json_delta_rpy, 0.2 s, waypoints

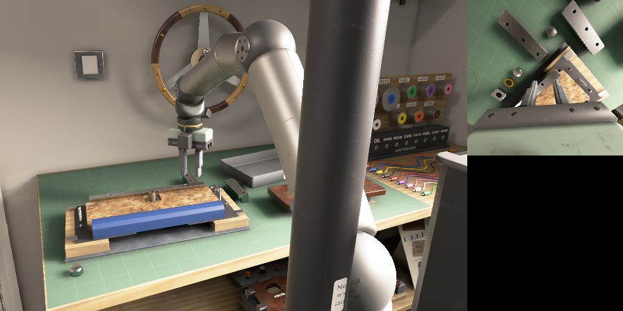R 651 -6 945, 0 0 -100, -72 -70 0, 31. Base. Camera -284 346 1333, 84 -43 -32, -45 -89 2

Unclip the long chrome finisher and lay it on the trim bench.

{"arm": {"position": {"x": 1.8, "y": 48.9, "z": 2.0}, "rotation": {"roll": 0.5, "pitch": 0.0, "yaw": -21.5}}, "base": {"forward": 0.0, "left": 0.1, "turn_left": 0.0}}
